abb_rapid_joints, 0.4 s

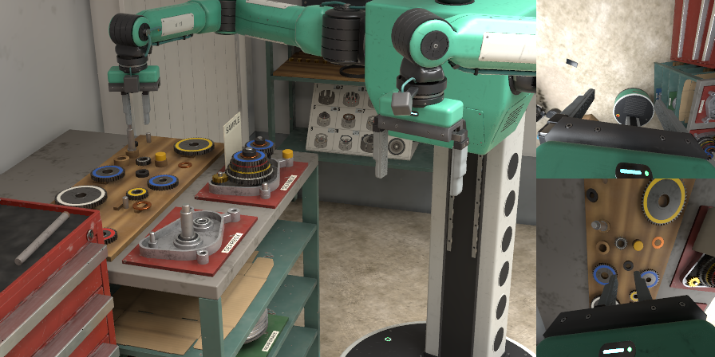R joints 95 102 -89 109 -89 96 -28, 376 -627 144, 0 -1 -100, -56 83 -1, 30. L joints 114 34 -101 76 -71 98 -139, 675 236 307, 0 0 -100, 0 -100 0, 110. Torso joints 599. Base. Camera 1765 771 836, -74 -55 -40, -58 81 -3
T_ROB_R: MoveAbsJ [95.2,102.4,-88.7,108.7,-89.5,96.1,-27.7], vmax, fine, tool0;
T_ROB_R: g_MoveTo 30.3;
T_ROB_L: MoveAbsJ [114.4,34.5,-100.6,75.6,-71.5,98.4,-139.3], vmax, fine, tool0;
T_ROB_L: g_MoveTo 110.0;
Set_torso [598.6];
Set_base [0.0,0.0,0.0];

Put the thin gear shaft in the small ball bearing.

T_ROB_R: MoveAbsJ [98.0,108.9,-90.5,102.1,-91.7,97.2,-40.8], vmax, fine, tool0;
T_ROB_L: MoveAbsJ [114.3,34.5,-100.6,75.6,-71.6,98.2,-139.4], vmax, fine, tool0;
Set_torso [600.6];
Set_base [0.0,-0.1,0.0];
